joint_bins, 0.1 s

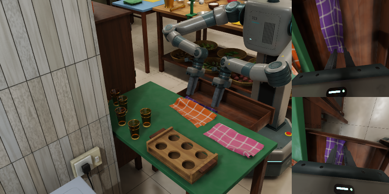R joints 63 51 -90 132 -138 84 -5, 501 -224 690, 35 0 -94, -94 1 -35, 26. L joints 77 12 -106 117 50 -87 21, 502 -26 689, 36 0 -93, -93 0 -36, 26. Torso joints 590. Base. Camera 1695 837 1648, -53 -67 -52, -76 65 -7

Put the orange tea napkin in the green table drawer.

128 128 128 128 128 128 128 51 128 128 128 128 128 128 128 52 128 128 128 128
